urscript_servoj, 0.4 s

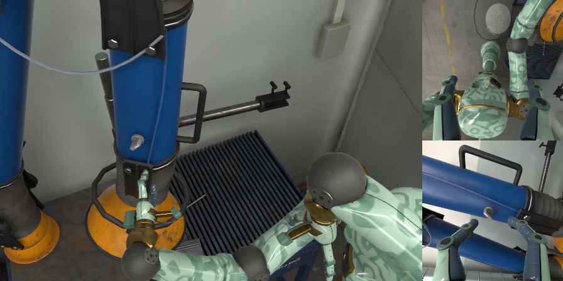R joints 65 -11 15 69 59 98 37, 413 -314 1599, -40 -92 0, -19 9 -98, 36, tips 0 -23 96, 0 24 97. L joints 157 10 -107 76 -26 104 -25, 248 -21 1706, 0 0 -100, 0 -100 0, 83, tips 0 50 96, 0 -49 97. Torso joints 780. Camera 494 175 2270, -27 -60 -75, -91 41 -1
servoj([1.1378, -0.1947, 0.2635, 1.2028, 1.0272, 1.7161, 0.6441]) # right
rq_move(143) # right
set_thumb([0.000, -0.023, 0.096]) # right
set_index([0.000, 0.024, 0.097]) # right
servoj([2.7423, 0.1691, -1.8595, 1.3336, -0.4466, 1.8236, -0.4328]) # left
rq_move(0) # left
set_thumb([0.000, 0.050, 0.096]) # left
set_index([0.000, -0.049, 0.097]) # left
set_torso([0.780])

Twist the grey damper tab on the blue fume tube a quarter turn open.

servoj([1.1152, -0.2044, 0.2401, 1.2392, 1.0321, 1.7093, 0.6240]) # right
rq_move(144) # right
set_thumb([0.000, -0.024, 0.096]) # right
servoj([2.7409, 0.1693, -1.8604, 1.3343, -0.4477, 1.8223, -0.4336]) # left
